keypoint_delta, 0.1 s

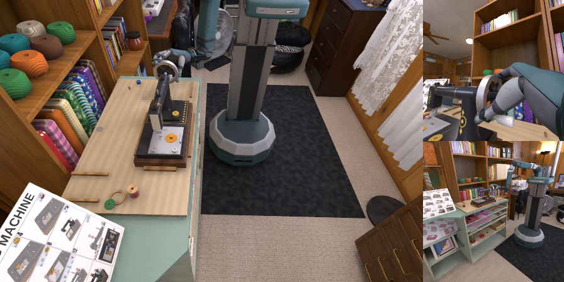R -171 531 841, -36 37 -86, -73 -68 1, 93, tips 15 -7 124, 21 102 125, 4 100 126. Base. Camera 1606, 2 75 66, 100 -2 0

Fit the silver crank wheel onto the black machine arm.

R500500497488491501510510500t501520503i499489503m500493501 B500500500
